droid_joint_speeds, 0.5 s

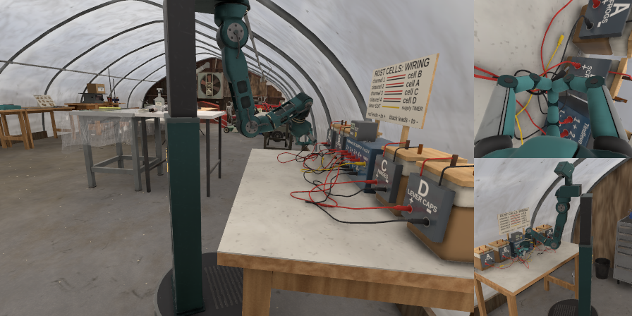R joints 4 7 113 30 -112 29, 514 52 111, 69 15 -71, 65 -54 53, 1, tips 0 -11 137, 6 3 134, -8 5 138. Torso joints 710. Base. Camera -205 -926 327, 31 92 -25, 95 -32 2

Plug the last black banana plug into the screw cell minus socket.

[-0.36, 0.14, -0.21, -0.54, 0.53, 1.30, 1.00, 0.000, -0.003, 0.003, 0.004, 0.002, 0.005, -0.004, 0.002, 0.004, 0.000, 0.000, 0.000, 0.000]
